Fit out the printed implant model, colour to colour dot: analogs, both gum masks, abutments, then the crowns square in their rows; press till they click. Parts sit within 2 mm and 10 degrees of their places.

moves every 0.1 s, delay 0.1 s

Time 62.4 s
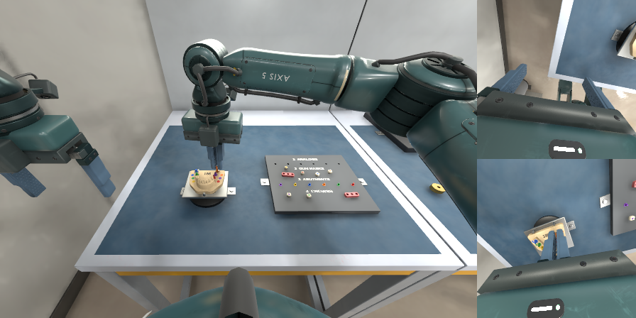C540 R486574328499600499599501487004e559525309 L430561299500600500600500501110e380497244 E500540

hold
hold
R500502500
R500505500
R500508500
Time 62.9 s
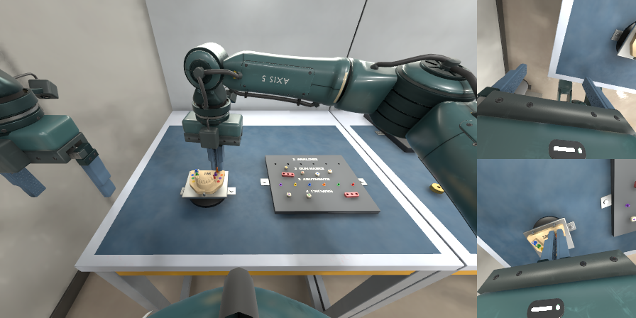C540 R486575328499600499599501487004e559526309 L430561299500600500600500501110e380497244 E500540

R500508500
R500509500
hold
hold
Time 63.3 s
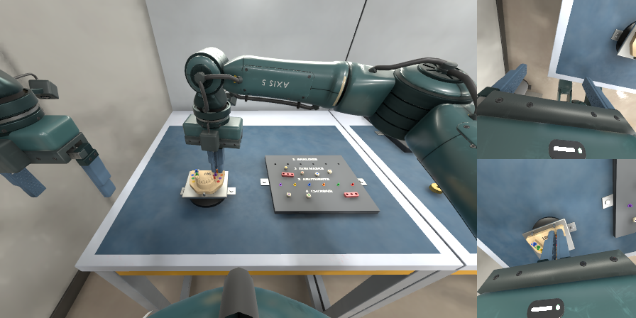C540 R486576328499600499599501487004e559527310 L430561299500600500600500501110e380497244 E500540

R500503500
R500499500
R500498500
hold
